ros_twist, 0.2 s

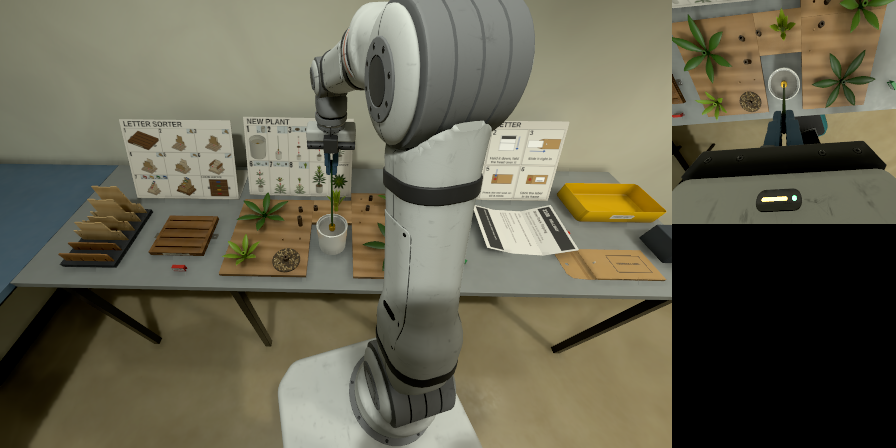R 541 -6 315, 1 0 -100, -29 -96 -1, 5. Base. Camera -1 130 739, 63 -17 -75, -26 -97 0

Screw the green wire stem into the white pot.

twist: {linear: {x: 0.001, y: -0.001, z: -0.014}, angular: {x: 0.00, y: 0.00, z: 0.00}}
gripper: {position: 0.000}
cmd_vel: {linear: {x: 0.000, y: 0.000}, angular: {z: 0.00}}
